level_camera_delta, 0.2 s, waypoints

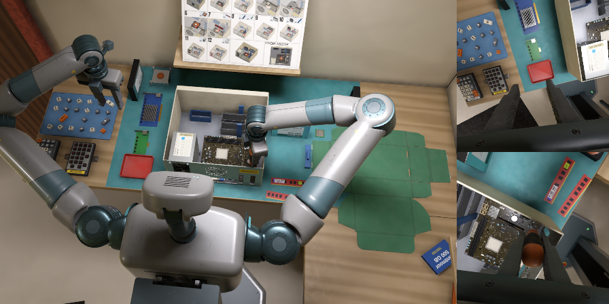R 75 1381 680, -1 100 0, 22 0 -97, 29. L -396 1183 782, 0 100 0, 98 0 -22, 50. Base. Camera 2401, -1 89 45, 100 1 0

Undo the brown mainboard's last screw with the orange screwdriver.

R500500500500577500491 L500500500 B500500500
